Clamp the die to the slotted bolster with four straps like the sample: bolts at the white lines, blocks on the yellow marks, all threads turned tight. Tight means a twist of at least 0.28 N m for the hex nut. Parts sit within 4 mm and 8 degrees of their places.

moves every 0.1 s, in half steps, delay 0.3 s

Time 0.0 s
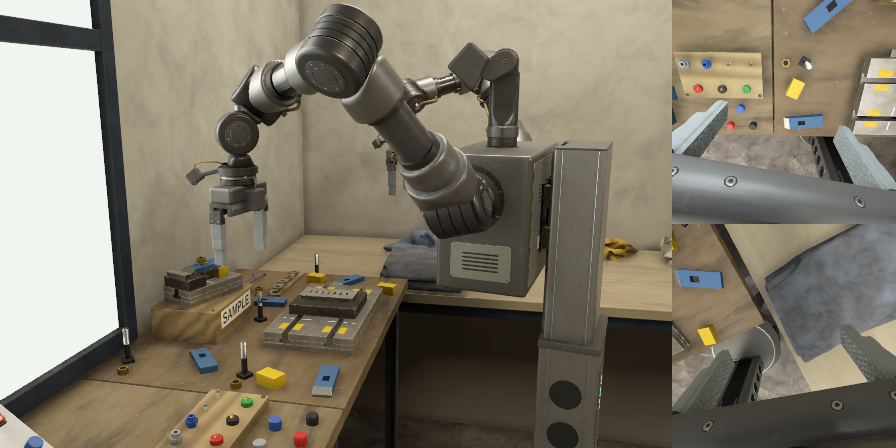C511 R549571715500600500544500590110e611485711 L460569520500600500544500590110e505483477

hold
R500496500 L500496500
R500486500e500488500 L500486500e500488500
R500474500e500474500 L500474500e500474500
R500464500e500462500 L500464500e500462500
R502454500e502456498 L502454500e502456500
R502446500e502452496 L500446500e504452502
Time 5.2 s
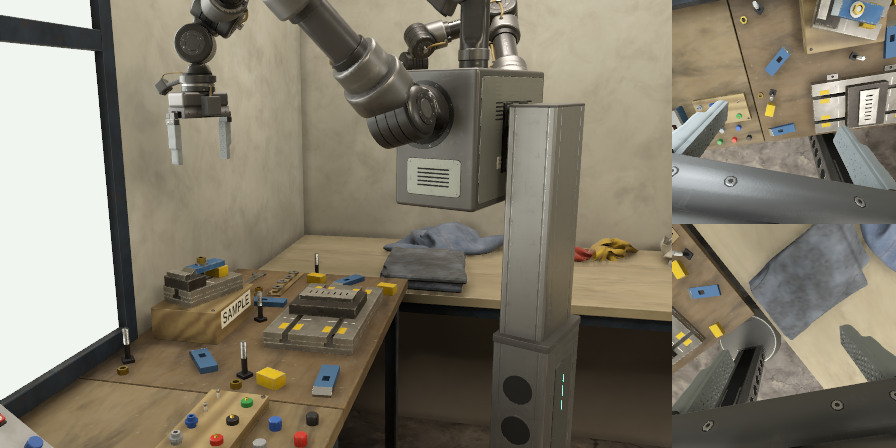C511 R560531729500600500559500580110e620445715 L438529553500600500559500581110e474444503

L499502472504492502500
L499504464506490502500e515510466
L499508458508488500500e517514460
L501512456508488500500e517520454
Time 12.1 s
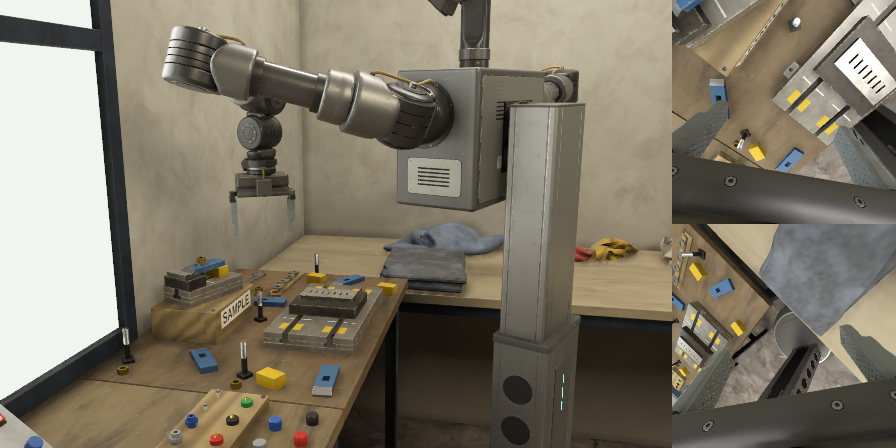C511 R583568724464589473566545560110e665502722 L462572584500600500597500526110e442483531

R432526434498468508500e429540536
R434516438502466506500e417528536
R440512440504466504500e415516532
R446508445508466504500e411504530
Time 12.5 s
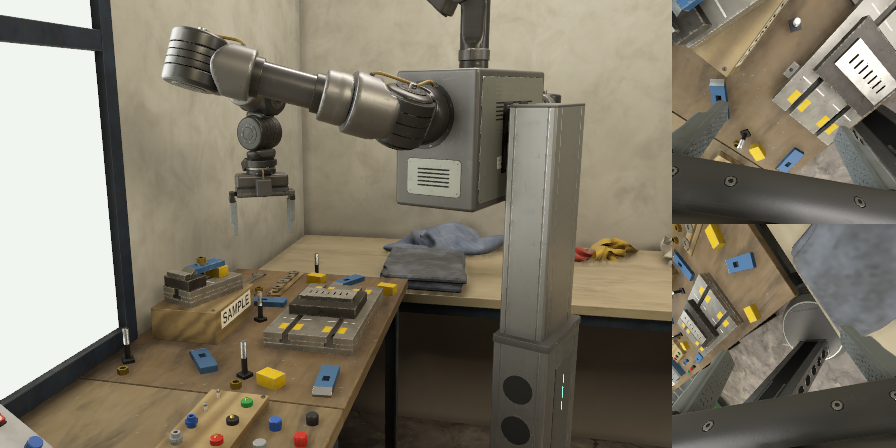C511 R568576710465585461550552569110e652514730 L462573584500600500597500526110e442483531

R455504453512466502500e413494524
R465500459514466500500e415478520
R471498469516468498500e414470516
R477496479520470497500e418462514
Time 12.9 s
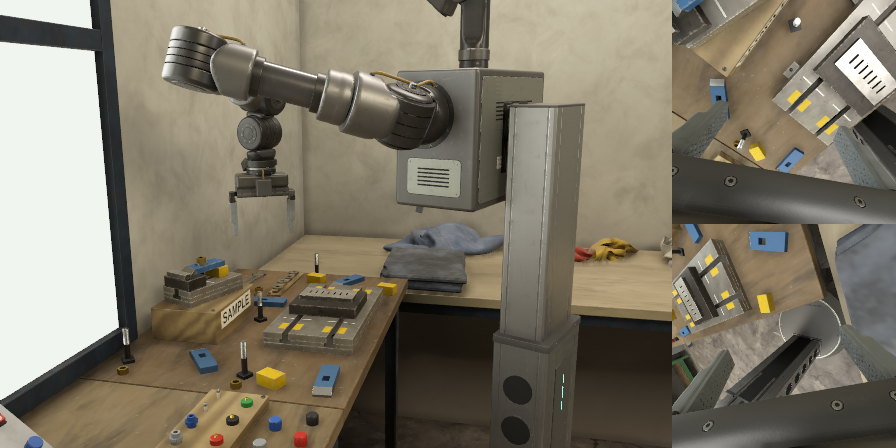C511 R555579698473586457529549582110e632516737 L462573584500600500597500526110e442483531

R484496486522472497500e428452508
R488494494522472495500e430448504
R492492502522476495500e436444496
R494492508522478495500e444442494
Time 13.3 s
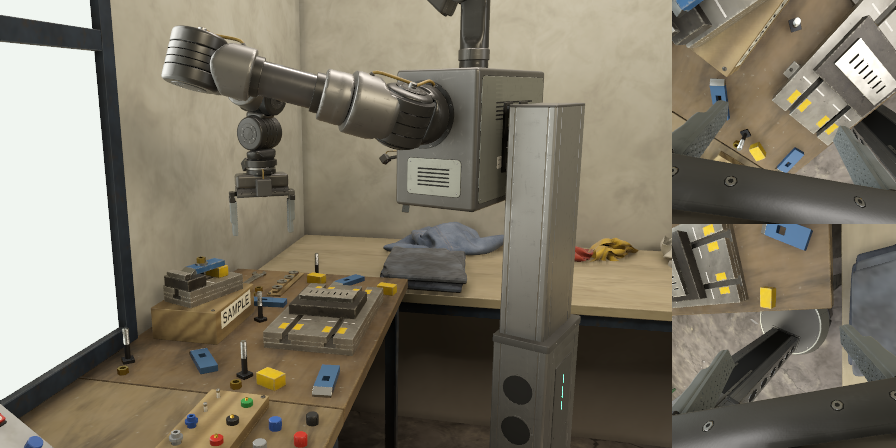C511 R549578692484592464509537592110e615508739 L462573584500600500597500526110e442483531

R498492512522480495500e450446489
R500488516522484495500e460444489
R503486520520486495500e466450487
R503488520518488496500e470458487
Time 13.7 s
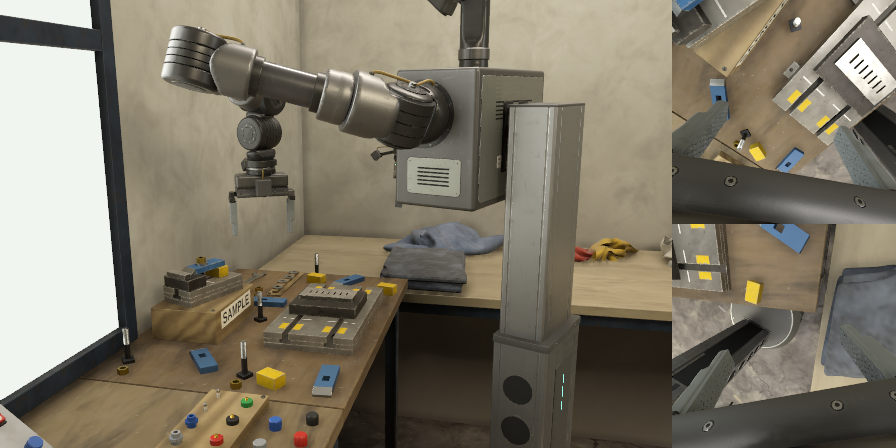C511 R548577693493597478492521597110e603496738 L462573584500600500597500526110e442483531

R502490518516490496500e474460487
R502490516514492496500e480464489
R502490514510494498500e488472490
R502492512508496498500e490480492
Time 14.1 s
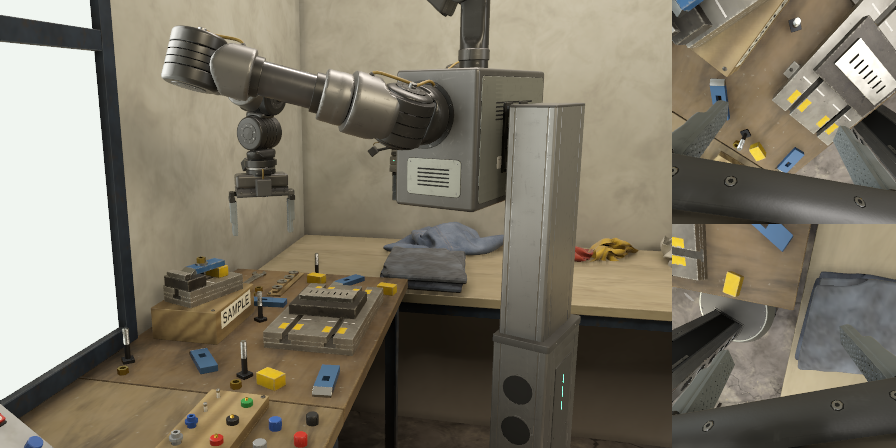C511 R548574697498600492483507598110e596486736 L462573584500600500597500526110e442483531

R502496508506498498500e490488494
hold
hold
hold
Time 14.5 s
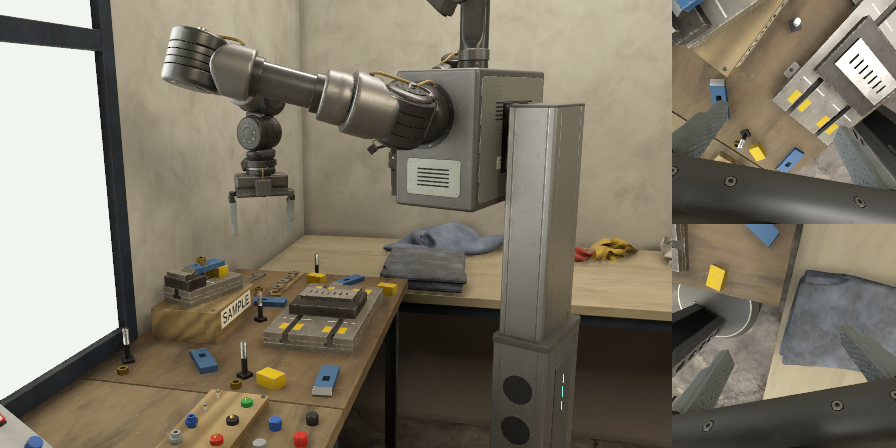C511 R549573700500600499479501598110e594481734 L462573584500600500597500526110e442483531

R482492501500500500460 L484508492502498502460e502500486
R460490499500500500460 L466518483502496504460e503498476
R434508500500500500460 L441530472504494508460e503514458
R414530498500500500460 L423540464506492510460e502532444
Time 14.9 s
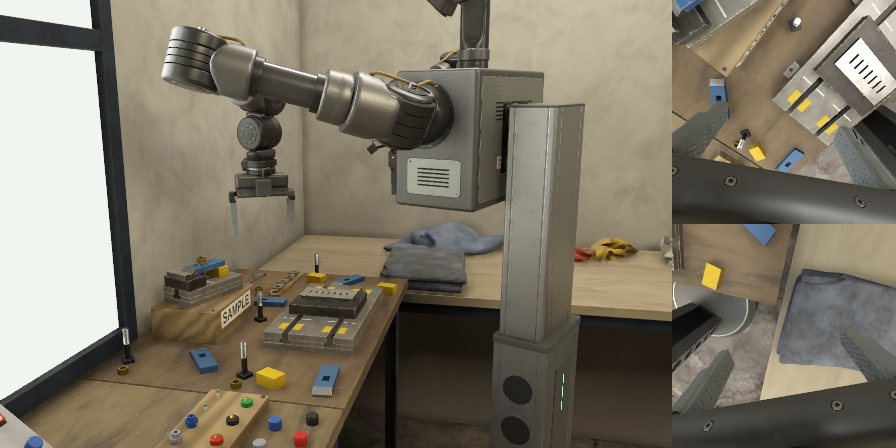C511 R548572700500600500479500598110e592481733 L462573584500600500597500526110e442483529

R406548501500500500460 L413546460506492512460e502544436
R410558501500500502464 L413544462506492512460e504546440
R414564502 L415542462506492512464
R418564502 L417542462506492514500
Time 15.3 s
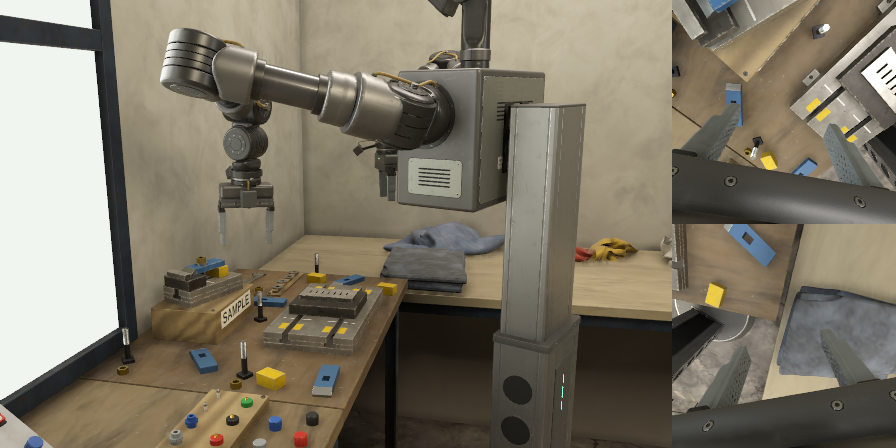C511 R536575700501600500479500598066e582482731 L451579579495600503595504530080e443486522

R416564502 L417542462506492514500
R414564502 L415542460506492512500
R412564502e427544454 L415544460506492512500
R412564502 L413544460506490514500
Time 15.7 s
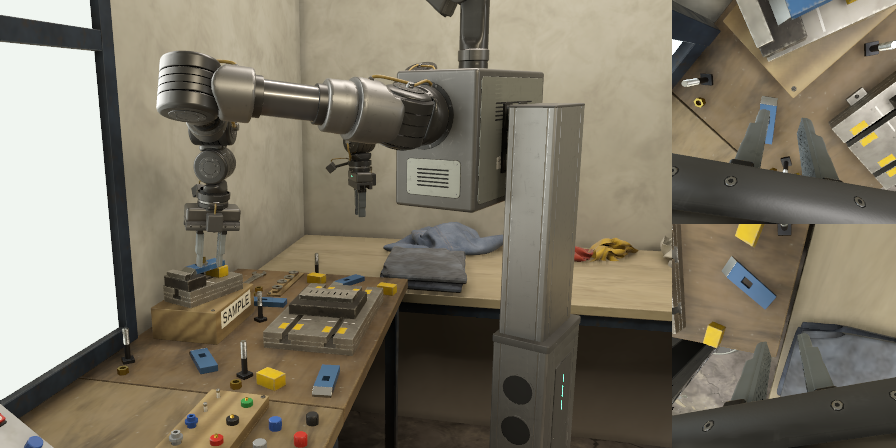C511 R514590700500600499479501598030e561494724 L429590569485599507592511536030e444498508

R418560500 L413542460506490514500
R428554500 L415542462504492514500
R448538503 L423538466504492512500
R468524503 L431534468504492512500
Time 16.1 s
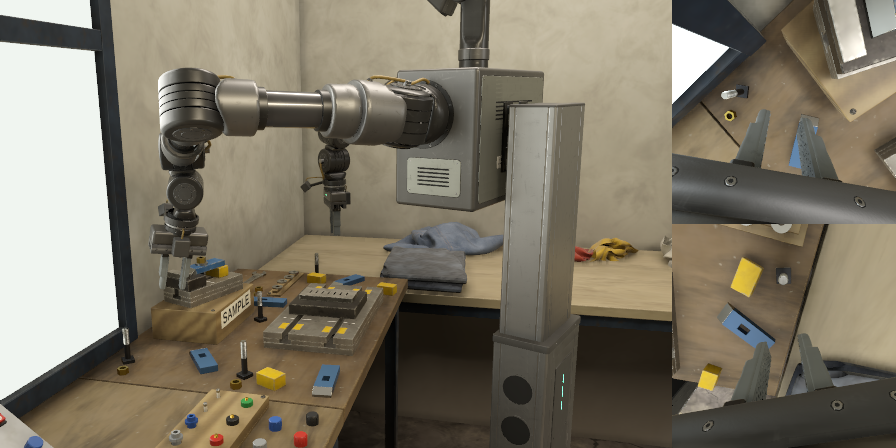C511 R495603701500600499479501598030e545505714 L411599561476597510589517543030e446504502

R486512500 L449524479
R496502500 L472512489502498506500
L488504496
hold
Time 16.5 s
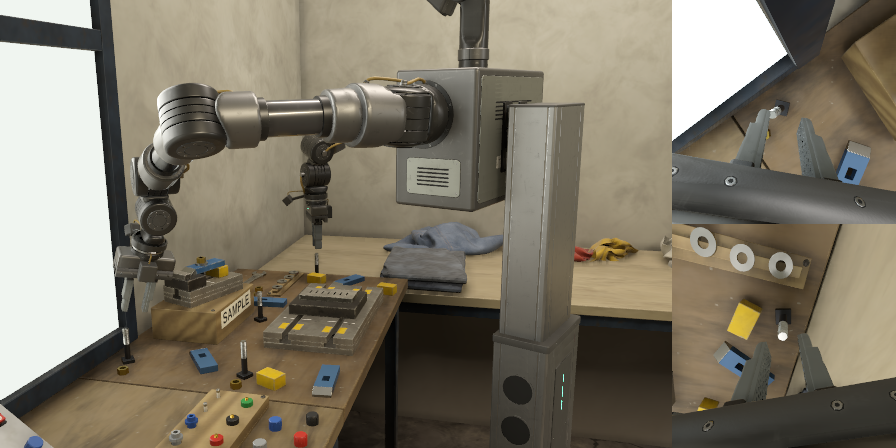C511 R485611701500600499479501598030e539511707 L394608553468594511584523548030e446509502

hold
R500500500 L500500502
R500502500502504500500
R502508498502524500500 L502506500502498500500
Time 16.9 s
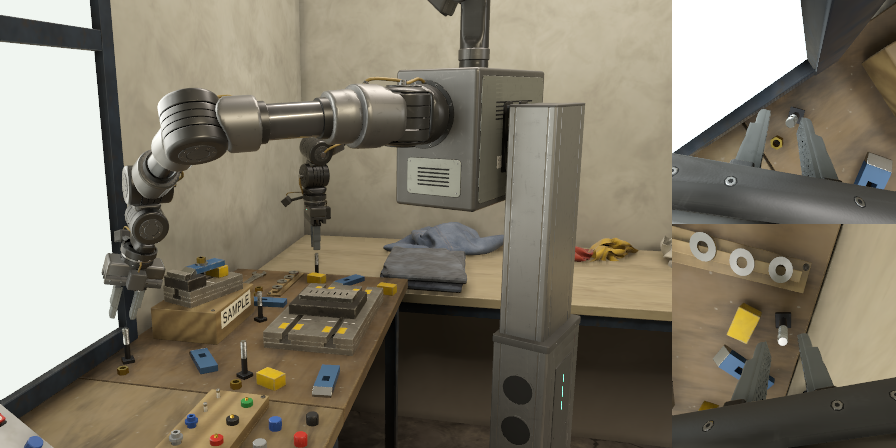C511 R485611701500600500479500598030e539511707 L392609552466593512584524549030e446510502

R504516496500542500500 L504516500502496500500
R504528498500532500500 L502532500
R502538500 L500544502
R500542502500502500500 L500550500
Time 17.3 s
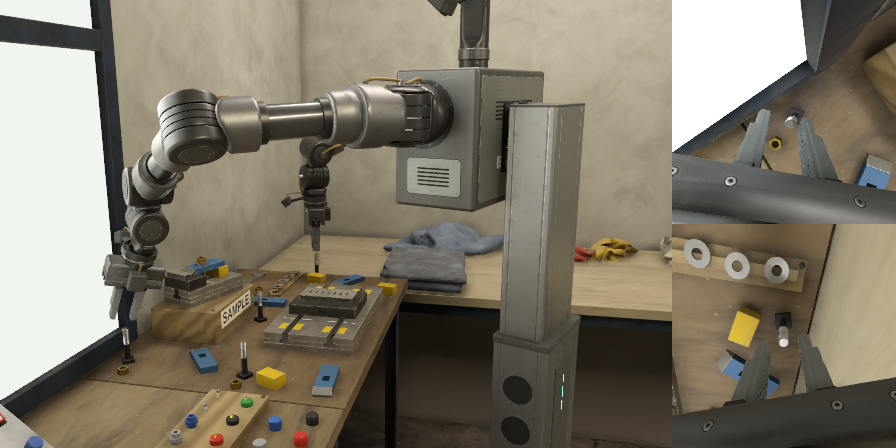C511 R485612701500600500495500600030e539513707 L392610552466593512583524550030e446511502

R500540500 L500548500
R500528500 L502532500
R500512500500500500470 L502514500500500500470
Le498496504
